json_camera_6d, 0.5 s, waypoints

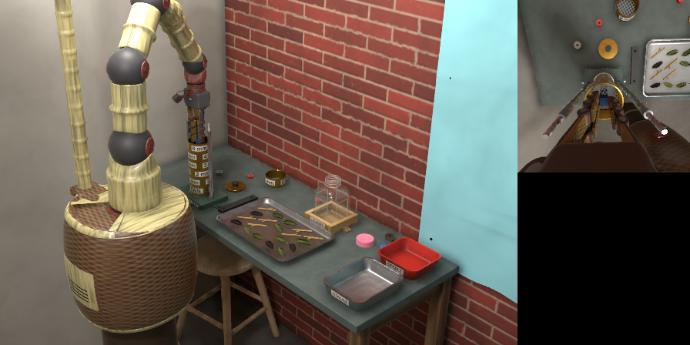R -214 -128 2583, 1 89 45, 64 34 -69, 18. Base. Camera 2046, 0 -89 -45
{"arm": {"position": [-0.214, -0.128, 2.583], "rotation": [0.769, -0.297, 0.566, 0.639, 0.338, -0.691], "gripper": 0.018}, "base": [0.000, 0.000, 0.000]}

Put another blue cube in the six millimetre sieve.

{"arm": {"position": [-0.214, -0.116, 2.589], "rotation": [0.769, -0.297, 0.566, 0.639, 0.338, -0.690], "gripper": 0.010}, "base": [0.000, 0.000, 0.000]}
